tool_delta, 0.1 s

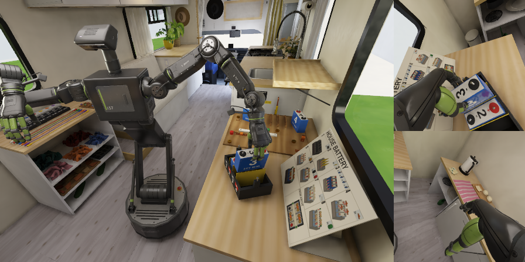R -662 343 574, -1 100 0, 33 0 -94, 96, tips 15 -12 123, 21 106 124, 4 106 125, -13 107 122, -28 104 102. L 205 517 580, -3 98 18, -17 -18 97, 42, tips 14 -19 124, 23 -76 125, 6 -76 125, -10 -43 56, -22 -41 51. Base. Camera 726, -4 56 83, 100 7 0

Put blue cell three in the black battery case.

R499501501500500500500t500500500 L501496498500500500485t502463487i498522495m501520494r500500500l501500500 B500500500
